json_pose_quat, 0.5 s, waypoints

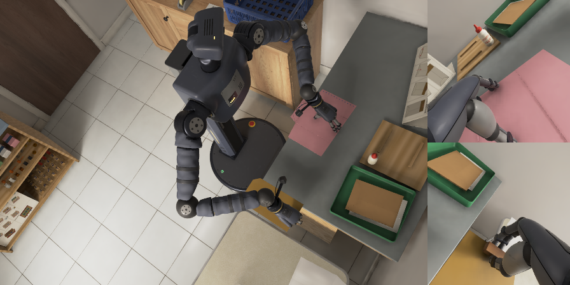R 533 -293 893, 0 0 -100, 100 -2 0, 15, tips 16 30 124, 24 60 125, 6 60 126, -10 43 56, -22 42 51. L 443 191 812, 3 -1 -100, -99 11 -3, 96, tips 15 13 123, 24 -106 124, 6 -108 125, -10 -41 66, -21 -40 59. Base. Camera 717 -478 2454, -40 18 -90, 81 53 -25
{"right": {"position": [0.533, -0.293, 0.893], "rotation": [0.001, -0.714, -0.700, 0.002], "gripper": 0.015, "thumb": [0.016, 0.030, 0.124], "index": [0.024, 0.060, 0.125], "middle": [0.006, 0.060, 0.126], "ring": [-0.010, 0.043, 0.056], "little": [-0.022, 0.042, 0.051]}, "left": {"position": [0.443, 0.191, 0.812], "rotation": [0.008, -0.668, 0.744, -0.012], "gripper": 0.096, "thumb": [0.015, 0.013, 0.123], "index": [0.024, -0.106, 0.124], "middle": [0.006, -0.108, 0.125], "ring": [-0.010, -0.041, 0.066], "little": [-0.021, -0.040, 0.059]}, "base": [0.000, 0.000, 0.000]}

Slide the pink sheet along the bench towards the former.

{"right": {"position": [0.534, -0.294, 0.893], "rotation": [0.002, -0.714, -0.700, 0.002], "gripper": 0.000, "thumb": [0.018, 0.049, 0.118], "index": [0.022, 0.051, 0.122], "middle": [0.006, 0.052, 0.123], "ring": [-0.010, 0.043, 0.055], "little": [-0.021, 0.041, 0.051]}, "left": {"position": [0.424, 0.080, 0.808], "rotation": [0.002, -0.695, 0.719, -0.008], "gripper": 0.089, "thumb": [0.018, 0.010, 0.124], "middle": [0.007, -0.103, 0.127], "little": [-0.022, -0.040, 0.058]}}
